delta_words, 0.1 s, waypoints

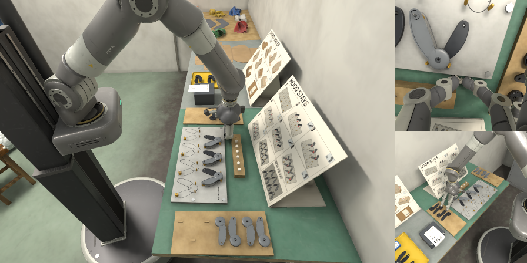R 96 659 685, -1 100 5, -5 -5 100, 5, tips 0 -16 176, 30 116 164, 0 12 178, -30 116 165. Base. Camera 1485, -4 68 73, 100 6 0

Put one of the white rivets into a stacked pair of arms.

R away 1 tipaway 0 close 5t500502500i500500500m500498499r500504497 B500500499
